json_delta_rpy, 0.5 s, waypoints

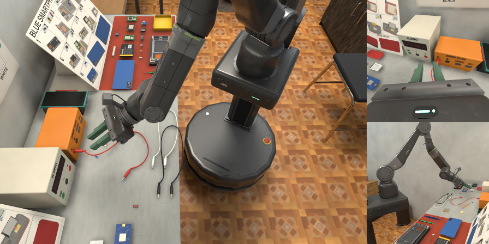R 622 -290 126, 68 -51 -53, -60 -80 0, 25. Base. Camera 799 92 751, -49 -26 -83, -49 87 2

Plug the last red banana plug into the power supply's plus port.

{"arm": {"position": {"x": -30.2, "y": 77.9, "z": -3.9}, "rotation": {"roll": 5.4, "pitch": 7.1, "yaw": 31.9}}, "base": {"forward": 0.1, "left": -0.1, "turn_left": 0.0}}
